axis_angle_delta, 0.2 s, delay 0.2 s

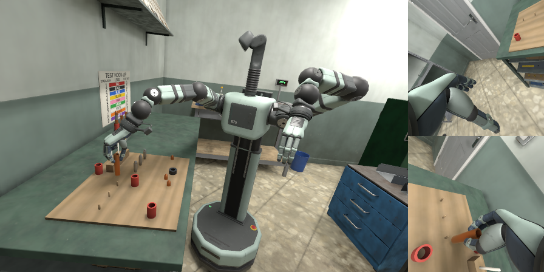R 714 -257 117, -1 0 -100, 90 -43 0, 12, tips 13 24 104, 20 49 105, 5 49 106, -9 36 48. L 505 267 242, 0 0 -100, -100 0 0, 81, tips 13 10 103, 18 -89 104, 3 -89 105, -11 -90 102. Base. Camera 1087 291 455, -83 -44 -34, -50 86 11

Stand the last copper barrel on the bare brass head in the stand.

right position: -6.0 -6.3 4.5; rotation: -0.01 -0.03 -1.00 3.2; gripper: 0.0; thumb: 0.0 1.1 -0.3; index: -0.1 -0.6 -0.2; middle: 0.0 -0.5 -0.2; ring: 0.0 0.0 0.0
left position: -0.1 0.0 0.0
base: 0.0 0.0 0.0
